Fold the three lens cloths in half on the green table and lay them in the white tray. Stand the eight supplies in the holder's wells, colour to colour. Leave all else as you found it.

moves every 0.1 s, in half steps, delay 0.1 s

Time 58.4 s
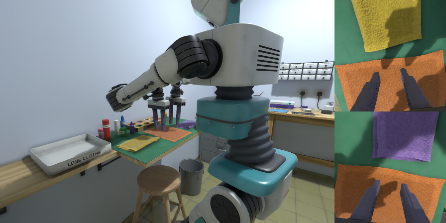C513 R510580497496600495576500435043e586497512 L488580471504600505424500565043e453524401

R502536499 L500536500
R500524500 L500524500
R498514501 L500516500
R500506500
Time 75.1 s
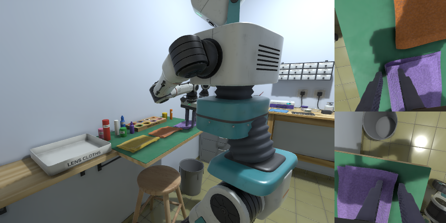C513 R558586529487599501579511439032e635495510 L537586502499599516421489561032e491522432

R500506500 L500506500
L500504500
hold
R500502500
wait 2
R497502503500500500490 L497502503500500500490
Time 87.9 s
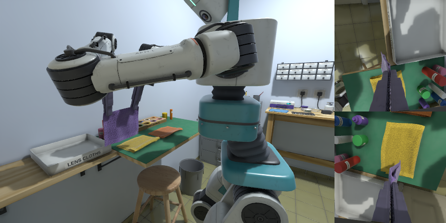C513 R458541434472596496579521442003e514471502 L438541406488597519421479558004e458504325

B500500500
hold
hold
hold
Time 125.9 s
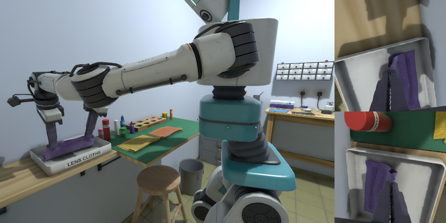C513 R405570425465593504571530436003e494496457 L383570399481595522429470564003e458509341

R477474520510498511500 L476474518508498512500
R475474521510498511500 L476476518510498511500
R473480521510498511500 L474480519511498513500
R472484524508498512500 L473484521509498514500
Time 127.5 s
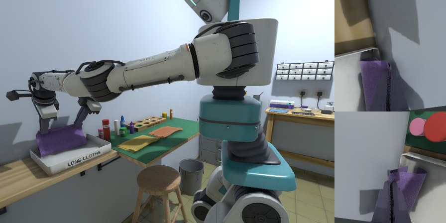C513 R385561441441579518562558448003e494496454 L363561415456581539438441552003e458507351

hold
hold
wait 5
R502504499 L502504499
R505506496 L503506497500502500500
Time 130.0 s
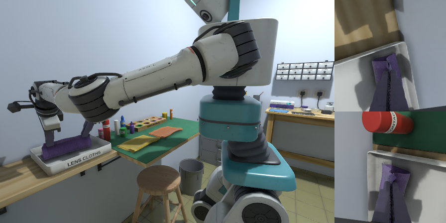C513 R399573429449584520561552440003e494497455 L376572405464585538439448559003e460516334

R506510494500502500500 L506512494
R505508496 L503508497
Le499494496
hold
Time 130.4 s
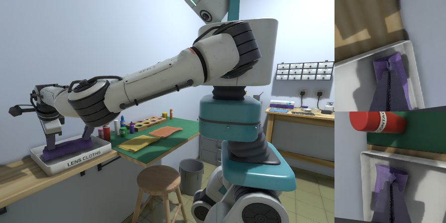C513 R400575428449584521561552440003e494498455 L377575404464586537439448560003e460517333

hold
hold
R500502500 L502502499
R502504499 L503504497
R505506496503500501500 L504508494503500501500
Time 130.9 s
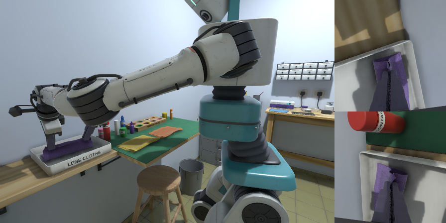C513 R400575428449584521561552440003e495498455 L377575404464586537439448560003e460516332

R507508496 L506510494
R507510496503500501500 L506510494503498501500
R507512496503500501500 L509510495501498504500
R508514493503498503500 L508514493501500504500
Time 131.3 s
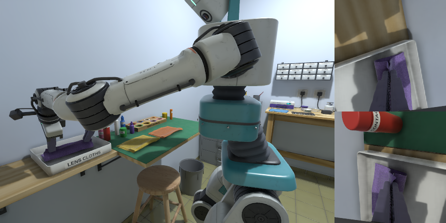C513 R402577427448583522560553441003e495499455 L378577403463585539439447559003e462519328

R508514493 L508512491503500503500
R507512496501500502500 L506510494
R505508496501500502500 L506510494
R506506498 L505506496501498502500
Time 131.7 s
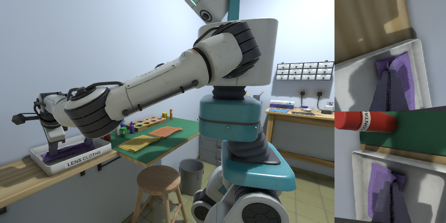C513 R403580426447582522560555442003e495500455 L380579401461583540440445558003e463521325

R504506499 L503506497
R502502499502500499500
R500500500
hold
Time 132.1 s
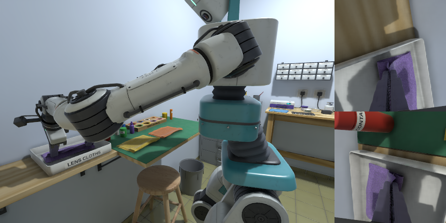C513 R404581426446581523560556442003e495500455 L381581401460583540440444557003e463522324

hold
R500500500500500500521 L498498501500500500521
hold
L500500500
hold
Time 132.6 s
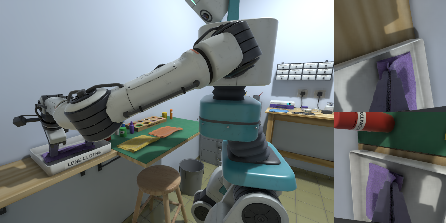C513 R404581426446581523560556443017e495500455 L381580401461583540440444557013e463521324

hold
hold
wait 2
R503500497 L504500499
R507500496497500499500 L507500496499500498500
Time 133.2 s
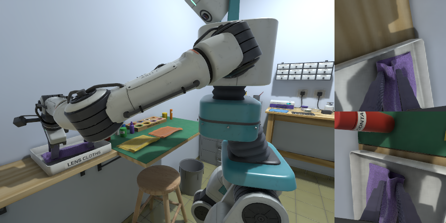C513 R404581426446581523560556443024e495500455 L381581401460583540440444557024e463521324

R508500493497500497500 L510500491497500497500
R512500492497500497500 L511498490495500497500
R515500489496500495500e502488508 L515498489494498496500
R517498488494500496500 L517500486494498496500
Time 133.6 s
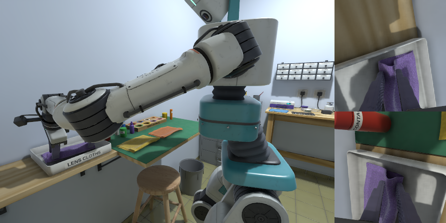C513 R406581424448583521561554442024e495500456 L383580399462584538439446558024e464521322

R517498486494498494500 L519500486494498496500
R519498486494498494500 L519500486494498494500
R517496486494498494500 L519496486491498492500
R515494489493498492500 L517492486491498492500
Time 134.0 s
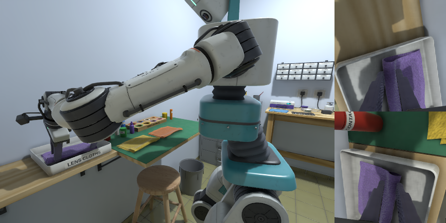C513 R410580421451585517564549440024e495498458 L387580396464587534436451560024e464520320

R514486491493496492500 L517488488494496494500
R512482492494496494500 L516482491496496493500
R509482495496496495500 L512480492496498495500
R506482498496498495500 L509482495496498495500
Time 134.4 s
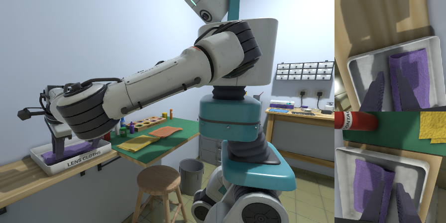C513 R413577419455589512567542439024e495496461 L390578394468591528432458560024e463518320

R504486499497498497500 L505488496497498497500
R502492499 L502490499497498499500
R500496500
hold
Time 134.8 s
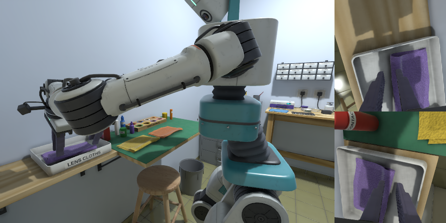C513 R414575419457590509569539440024e495494463 L392574393470592526431460560024e462517320

hold
hold
R503494501499498498508 L503494501499500498508
R503486503 L505486503499498498500
R506478506497498497500 L508478506497496497500
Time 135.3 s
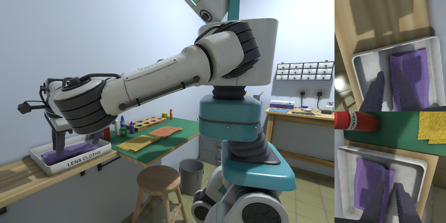C513 R414573419458590509570539440024e495493464 L392573393471592525430461560024e462516320

R511474509497496497500 L513472506496496495500
R518470517496496495500e507474534 L523470514496496495500e496492508
R530472522493496492500e510472545 L536472520496496493500e492486513
R548480533493496490500 L552480530493496492500e491486518
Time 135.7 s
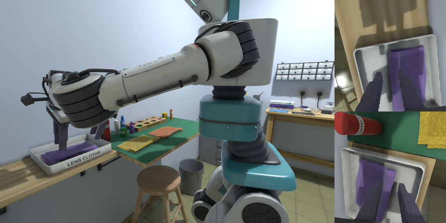C513 R416568421460591506572536441032e496490469 L395568395472593523427464559032e461514322

R564486542494496489500 L567486537494498489500
R571492544496498489500 L574492541494498489500
R572496540496500489500 L574492539497498490500
R573498537497500490500 L575496537497498490500
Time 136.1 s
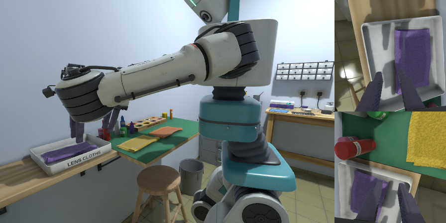C513 R429565430467594501576528441032e501486484 L408565402479596518424472558032e460513326

R573498537499498490500 L576500534497500490500
R572502534499498490500e533488550 L575504531497500490500
R572506529499498490500e531488543 L574506529497498490500
R571512525499498492500 L575510524498496492500
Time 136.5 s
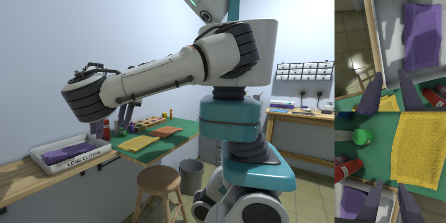C513 R445564438473596499578522442032e508484497 L425565410485598516422478558032e459514330

R571516525499496492500 L576516522499496492500
R571520524499496492500 L574520520499498492500
R570522522499498492500 L573522519498498494500
R571528519499498492500 L573526519498498494500
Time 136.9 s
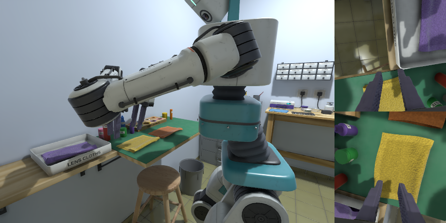C513 R460568443478597498581517444032e515484506 L441568415490598514419483556032e461518333

R571532517499498492500 L570530515498498494500
R561532512e524510522 L561532512498500494500
R547530510499500496500e521510519 L549532509498500494500
R538532509499500496500e514512512 L538534507
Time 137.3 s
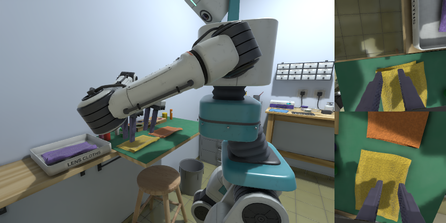C513 R475574447482598497582513444032e521486512 L456574419493599513418487556032e462523336

R530536507499500496500 L530536507499500498500
R520536502 L520536504
R511532501 L511532501499500498500
R504526501 L504526499
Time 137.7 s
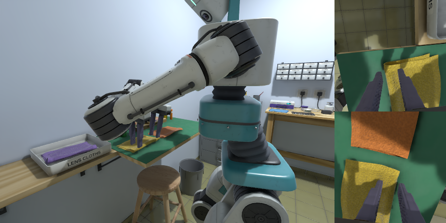C513 R482581448484599496582511444032e524490514 L463581420495599512418489556032e465527338

R500518500 L500518500
R500514500 L500514500
R500512500 L500510500
R500508500 L500508500
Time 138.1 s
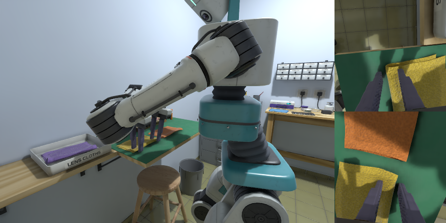C513 R482586448485599496582511444032e524493514 L463586420495599512418489556032e466529337

R500504500 L500506500
R500502500
hold
hold
R497502503500500500490 L497502503500500500490
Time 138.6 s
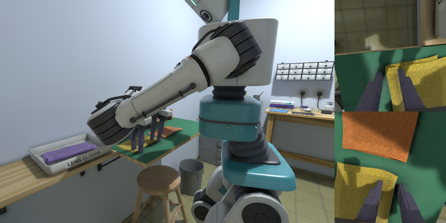C513 R482587448484599496582511444032e523493514 L463587420495599512418489556032e466530337

R494502506 L495502504
R492502507
hold
hold
